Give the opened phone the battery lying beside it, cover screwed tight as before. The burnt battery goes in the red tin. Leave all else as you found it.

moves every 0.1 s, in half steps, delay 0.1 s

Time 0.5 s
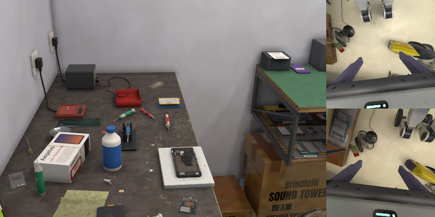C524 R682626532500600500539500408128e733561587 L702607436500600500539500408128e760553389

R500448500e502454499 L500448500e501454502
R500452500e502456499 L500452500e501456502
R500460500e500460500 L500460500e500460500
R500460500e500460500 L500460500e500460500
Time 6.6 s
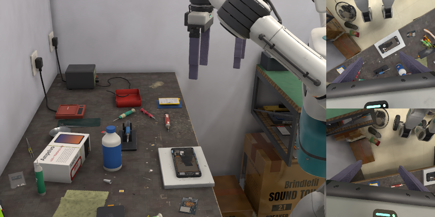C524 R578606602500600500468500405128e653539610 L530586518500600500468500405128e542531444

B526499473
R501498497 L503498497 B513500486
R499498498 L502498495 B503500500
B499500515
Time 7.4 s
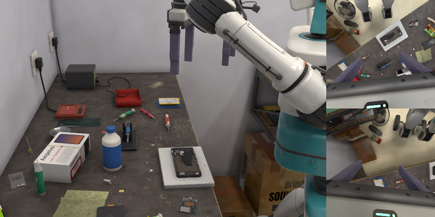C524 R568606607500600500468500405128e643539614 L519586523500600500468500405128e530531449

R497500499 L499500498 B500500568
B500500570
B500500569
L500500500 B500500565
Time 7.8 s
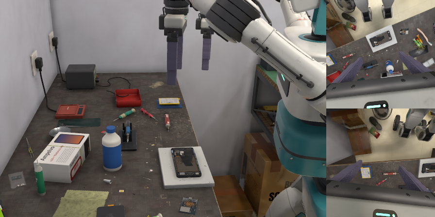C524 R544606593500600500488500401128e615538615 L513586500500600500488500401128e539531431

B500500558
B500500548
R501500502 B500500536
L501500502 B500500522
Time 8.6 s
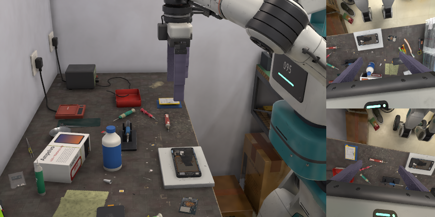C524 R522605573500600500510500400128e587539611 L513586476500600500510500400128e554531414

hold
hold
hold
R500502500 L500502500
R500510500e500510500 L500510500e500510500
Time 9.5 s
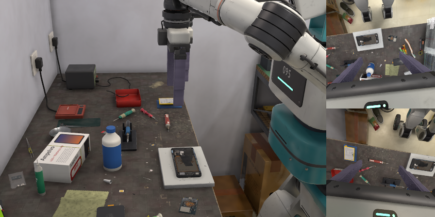C524 R522609574500600500510500400128e588543611 L513590476500600500510500400128e553535414

hold
hold
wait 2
L501502504502500499500
L506506509505502496500
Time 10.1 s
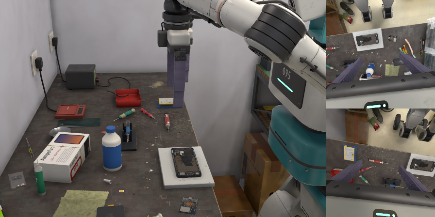C524 R522610574500600500510500400128e588543611 L513590476500600500510500400128e554535414

L512508514508504493500
L519510520511506491500e498504494
L526514528514508488500e500504494
L533516534519508484500e496510491
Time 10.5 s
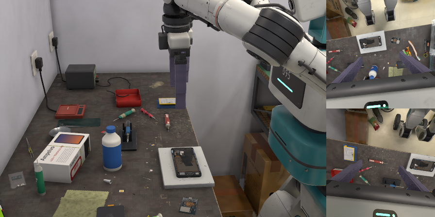C524 R522610574500600500510500400128e588543611 L516592479505600506507506400128e553536413

L539516538523510482500e492516486
L544512545526510479500e491518484
L551508551531508477500e491518484
L555502556534506473500e492522480
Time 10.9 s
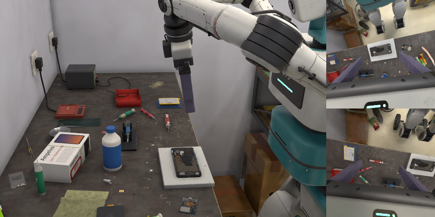C524 R522610573500600500510500400128e588543611 L524595488519596522501522402128e551539411

L557492557538506472500e490526480
L558482559541504468500e491528478
L554472560543500468500e491530478
L550462560544496465500e490532476
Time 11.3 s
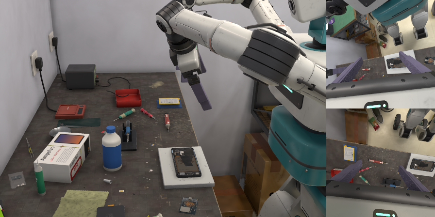C524 R522610574500600500510500400128e588543611 L537594501540579546505548413128e550545406

L540450557547492462500e491534473
L527442552547486462500e493536473
L512436547544480459500e496538469
L497434540543476457500e496540469
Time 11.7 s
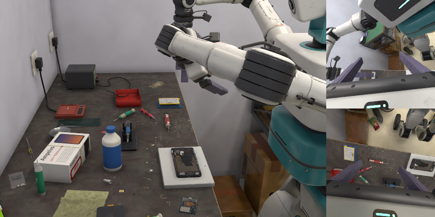C524 R522610574500600500510500400128e588543611 L546583514554545572527571435128e548552401

L476438531540470454500e498542468
L458448524534466452500e500544468
L440460516529462449500e501546470
L425480507521458446500e504546468
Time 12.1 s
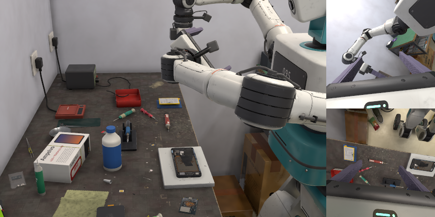C524 R522610574500600500510500400128e588543611 L541570521543503590564570467128e547561394

L417506497512458445500e505548470
L414532489505458442500e509544468
L419554485498460441500e511540470
L418532488493462451500e509528479
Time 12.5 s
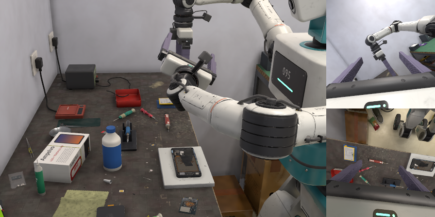C524 R522610574500600500510500400128e588543611 L523570521508481598593538500128e549570387

L411474493490464465500e506502489
L414434489488466470500e506484493
L423426479490466470500
L435428468492468471500e506486493
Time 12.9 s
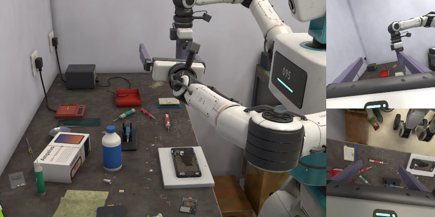C524 R522610574500600500510500400128e588543611 L504568519476491597597508525128e550572384

L449436460494470470500e506488493
L462442455494474468500e506490493
L476452456493476466500e504486499
L491494482482480466500e496470517
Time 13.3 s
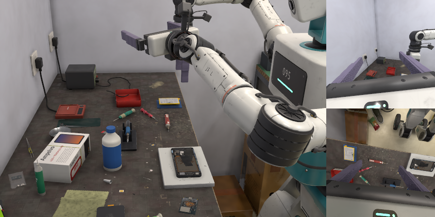C524 R522610574500600500510500400128e588543611 L493553510454504589588487546128e552568383

L504540511469484465500e489452537
L515562520462488464500e487446548
L524564512459488467500
L534558499458486470500
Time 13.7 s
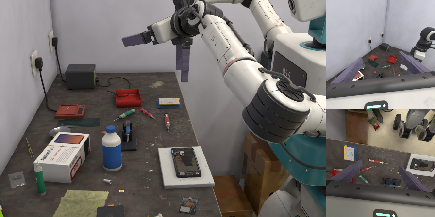C524 R522610574500600500510500400128e588543611 L493558510449535578576476560128e550559390

L535558486460484471500
L524586458462480464500
L513618426462474455500
L515626410465472451500
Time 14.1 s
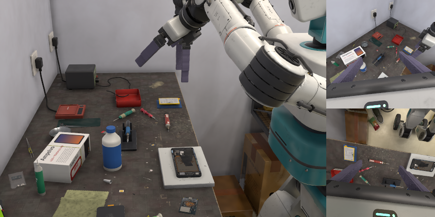C524 R523610574500600500510500400128e588543611 L500574506454569556562479576128e550549399

L524612410467472455500
L531592416469474461500
L534574424471478464500
L534560430474482467500
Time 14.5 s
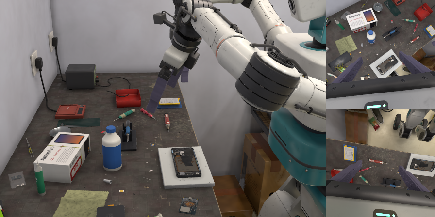C524 R522610574500600500510500400128e588543611 L505599487473592528537484591128e548552399

L534546439476486473500
L529534449480486478500
L527526459484488481500
L521520468487492484500
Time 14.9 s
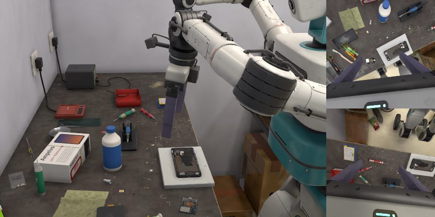C524 R522610574500600500510500400128e588543611 L512610473491599508522494597128e547554399

L514514477489496489500
L509506485493498494500
L504502494
hold
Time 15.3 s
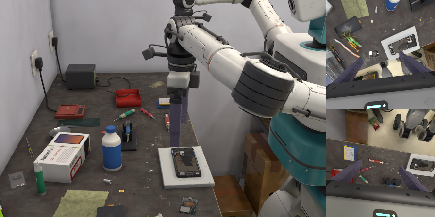C524 R522610574500600500510500400128e588543611 L516613467500600500518500598128e547555399

hold
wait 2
R495502504501498502500
R489506511502496506500
R483512516504494509500e506504504
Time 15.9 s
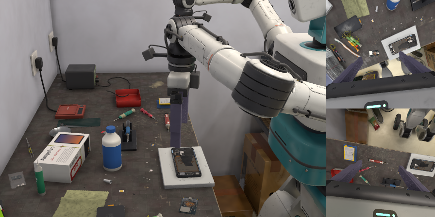C524 R522610574499600500510500401128e588543611 L516613467500600500518500598128e547555399

R475514523507492512500e510500503
R468514528509490516500e510504504
R463516532510486520500e513508506
R459518538513482521500e514510507
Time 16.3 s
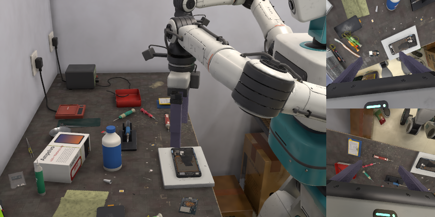C524 R517613579490599504516506401128e589544612 L516613467500600500518500598128e547555399

R456518539515480522500e515512509
R451518539517476526500e517512510
R447514539520470529500e520514511
R445512535522464528500e517516510
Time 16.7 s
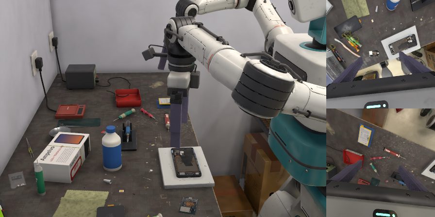C524 R507617587471595512529521407128e592547614 L516613467500600500518500598128e547555399

R445510529525460529500e519518510
R445504520527456530500e520520511
R445498507530452531500e518524512
R443492493532446532500e518526512
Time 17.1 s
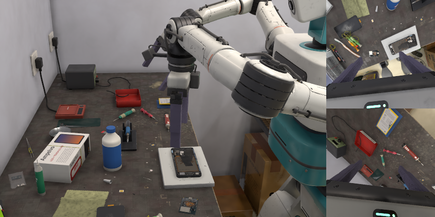C524 R494619594447583516549545425128e596551616 L516613467500600500518500598128e547555399

R441482476534442536500e518528512
R442466463535440540500e516532513
R445452449537436543500e513536512
R447436437539434549500e511540511 L500500500
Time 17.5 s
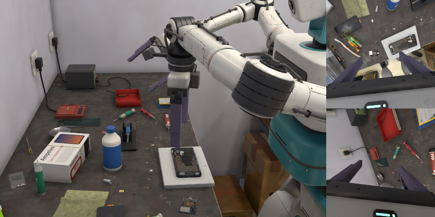C524 R481615589421562505557575466128e600557619 L516613467500600500518500598128e547555399

R454422428544434556500e506544510
R465414419547436559500e499544509
R482412412551436562500e492546507 Le503492501
R498422408555434562500
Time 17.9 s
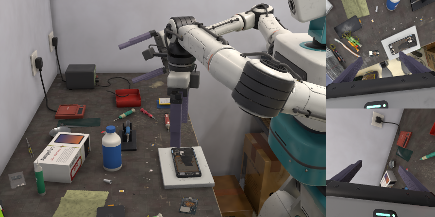C524 R471598573407528476524595518128e601566621 L516613467500600500518500598128e547555399

R515440403560436562500
R531466401563438561500
R543490403566436557500
R554520414569438554500
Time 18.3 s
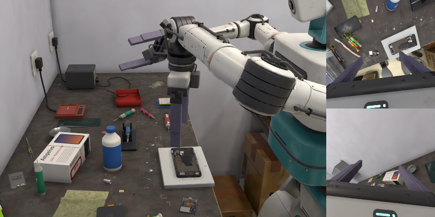C524 R475585552421506439462574556128e597576622 L516613467500600500518500598128e547554399

R557548427570440551500
R557568444570440545500e459524495
R553584466570440541500e458512491 Le502498499
R548594489571442536500e458504491
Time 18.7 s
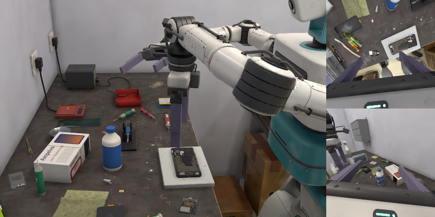C524 R487595536452521415416517552128e589582621 L516613467500600500518500598128e547554399

R548606511579438535500e453498491
R534598536573446527500e459494490
R524586555568454520500e461492490
R518574571564458515500e463490489
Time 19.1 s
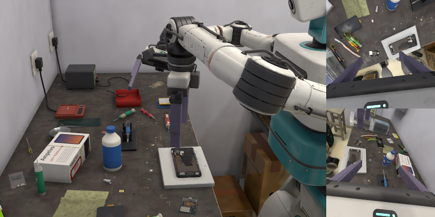C524 R496616538478558422403476509128e580582619 L516613467500600500518500598128e547554399

R511560582560462510500e467486487
R507544586558466505500e470482489 Le498504501
R504530589555470502500e471480486
R501516588550476501500e478484489
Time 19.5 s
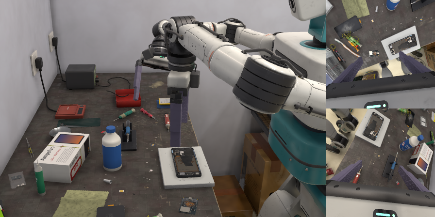C524 R499630555492587452410473467128e573579616 L516613467500600500518500598128e547554399

R501506582543480500500e484486492
R501498573538484498500e484486492
R501494562533488495500e485482491
R499490552526492496500
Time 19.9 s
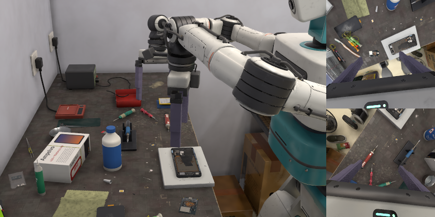C524 R499631574497598483417488445128e569576614 L516613467500600500518500598128e547554399

R499490541521494498500
R500492528514496498500
R502496514
hold
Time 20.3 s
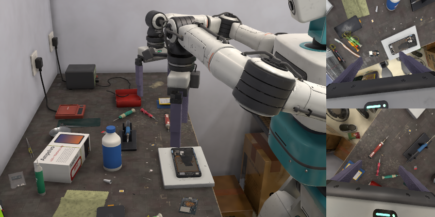C524 R499629583500600499420499440128e567573613 L516613467500600500518500598128e547555399

hold
R500500500
hold
R500502500500500500460
R500508500502500499460
R500518500502500499460
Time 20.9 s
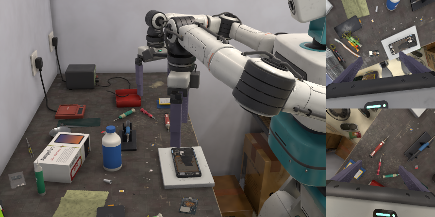C524 R499630584500600500420500440125e567573613 L516613467500600500518500598128e547555399

R499532498500500500460
R500546500500502500460
R501554502500502500460
R498554501501502502460
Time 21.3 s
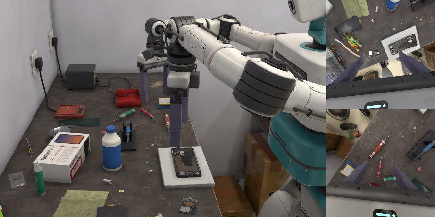C524 R499638584501600500419501441088e567575613 L516613467500600500518500598128e547555399

R498552501501502502460
R498550501500502500460
R500544500500502500470
R500536500
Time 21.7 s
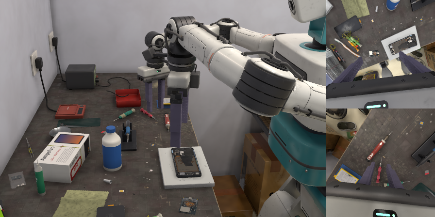C524 R498649584500600501418501442029e567578613 L516613467500600500518500598128e547555399

R500528500
R500524500
R500524500
R500522500
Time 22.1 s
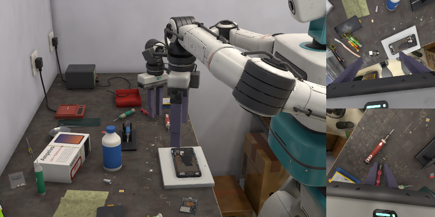C524 R498656584500600501418500442022e567580613 L516613467500600500518500598128e547555399

R500516500
R500510500
hold
R500502500
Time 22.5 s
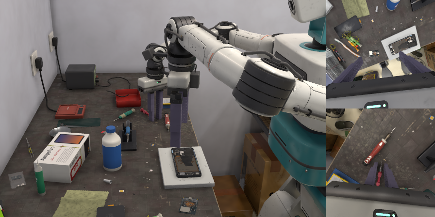C524 R499659584500600501418500442022e567581613 L516613467500600500518500598128e547555399

R500500500500500500478
R500500500
hold
hold
hold
